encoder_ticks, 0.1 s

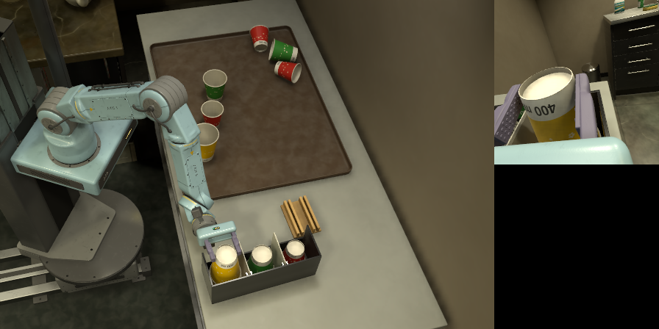R joints 3 53 -17 110 -163 92 -30, 631 -287 996, 56 -81 17, -82 -57 0, 58. Torso joints 525. Base. Camera 831 -904 2335, -12 56 -82, 96 29 5
2082,2653,1852,3298,190,3098,1708,58,525,0,0,2048

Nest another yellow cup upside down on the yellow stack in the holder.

2048,2703,1806,3288,216,3086,1760,58,526,0,0,2048
